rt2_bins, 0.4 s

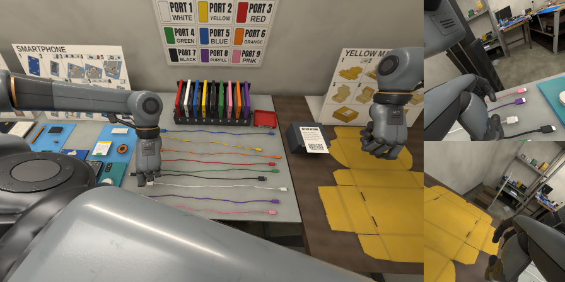R 485 -345 166, 3 -9 -100, -98 -21 -1, 13, tips 17 26 108, 26 67 109, 6 44 75, -13 40 67. L 226 277 86, -15 17 -97, 85 53 -4, 13, tips 17 -26 108, 26 -67 109, 6 -44 75, -13 -40 67. Base. Head 18 58. Camera 116 22 571, 51 17 -84, 31 -95 0

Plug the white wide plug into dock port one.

0 128 128 128 128 128 128 220 128 128 128 128 128 128 128 128 128 128 128 128 128 128 102 128 127 127 221 128 128 128 128 128 128 128 128 128 128 128 128 128 128 128 128 128
